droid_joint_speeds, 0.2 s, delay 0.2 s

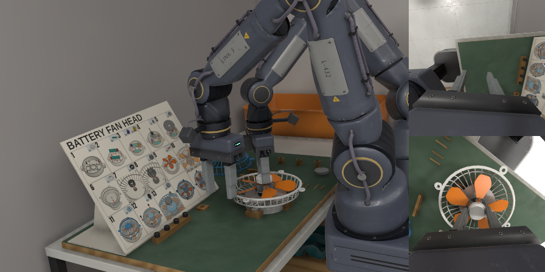R joints -29 40 -1 108 -24 44 9, 396 -30 103, -1 0 -100, -62 79 0, 41. L joints 14 5 13 122 -26 55 -84, 342 260 184, 0 0 -100, 99 -15 0, 47. Torso joints 520. Base. Camera -223 1109 590, 55 -79 -27, -83 -54 -11

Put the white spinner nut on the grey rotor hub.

[-0.42, 0.06, -0.55, 0.00, 0.52, -0.09, 1.74, 0.65, 0.00, 0.00, 0.00, 0.00, 0.00, 0.00, 0.00, 0.57, 0.000, 0.000, 0.000, 0.00]
